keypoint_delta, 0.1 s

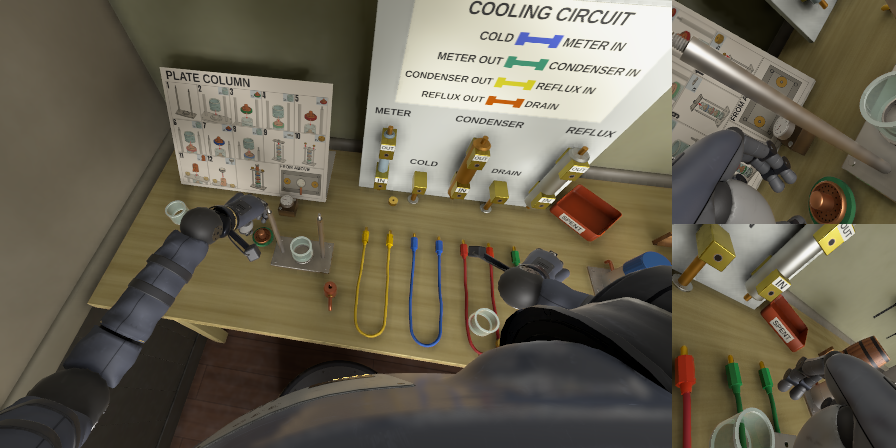R 447 680 257, 31 95 1, 71 -24 66, 69, tips 15 5 124, 24 89 125, 6 89 125, -10 40 66, -21 39 60. L -207 684 401, -14 97 18, -55 7 -83, 29, tips 15 -25 124, 23 -69 125, 7 -69 125, -10 -40 66, -21 -39 59. Base. Head -15 60. Camera 753, 0 86 51, 100 0 0

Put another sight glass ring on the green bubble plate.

R500500500497501497503499503t500500500i500499500m500500500r500500500l501500500 L504504499498501496503500504t500501500i500500500m500500500r500500500l500500500 E500499
